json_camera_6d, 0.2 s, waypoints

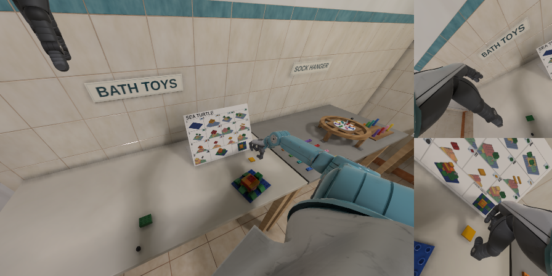R 286 97 829, 0 79 61, -34 -58 74, 26, tips 16 18 107, 16 76 108, 6 43 75. L -246 -135 231, 0 79 62, 63 48 -61, 96, tips 15 12 123, 21 -106 124, 4 -106 125. Base. Camera 634, 0 -79 -62
{"right": {"position": [0.286, 0.097, 0.829], "rotation": [-0.941, 0.207, -0.268, -0.338, -0.579, 0.742], "gripper": 0.026, "thumb": [0.016, 0.018, 0.107], "index": [0.016, 0.076, 0.108], "middle": [0.006, 0.043, 0.075]}, "left": {"position": [-0.246, -0.135, 0.231], "rotation": [0.775, -0.391, 0.497, 0.632, 0.477, -0.610], "gripper": 0.096, "thumb": [0.015, 0.012, 0.123], "index": [0.021, -0.106, 0.124], "middle": [0.004, -0.106, 0.125]}, "base": [0.000, 0.000, 0.000]}

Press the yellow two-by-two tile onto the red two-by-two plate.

{"right": {"position": [0.282, 0.113, 0.841], "rotation": [-0.944, 0.203, -0.260, -0.330, -0.586, 0.740], "gripper": 0.027, "thumb": [0.016, 0.018, 0.107], "index": [0.016, 0.075, 0.108], "middle": [0.006, 0.043, 0.074]}, "left": {"position": [-0.246, -0.135, 0.232], "rotation": [0.775, -0.391, 0.497, 0.632, 0.477, -0.610], "gripper": 0.096, "thumb": [0.015, 0.012, 0.123], "index": [0.021, -0.106, 0.124], "middle": [0.004, -0.106, 0.125]}, "base": [0.000, 0.000, 0.000]}
